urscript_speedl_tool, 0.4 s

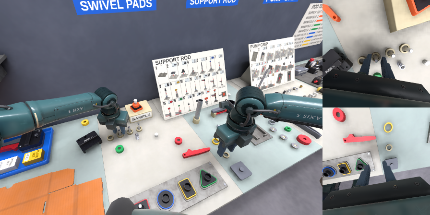R 220 433 285, 0 100 -1, 91 0 41, 35. L -189 505 431, 1 99 15, 99 1 -11, 28. Base. Camera 540, 0 65 76, 100 0 0

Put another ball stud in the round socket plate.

speedl(in_tool([0.000, 0.000, 0.000, 0.00, 0.00, 0.00]), a=5) # right
rq_move(173) # right
speedl(in_tool([0.000, 0.000, 0.002, 0.00, 0.00, 0.00]), a=5) # left
rq_move(254) # left
set_base([0.000, 0.000, 0.000])
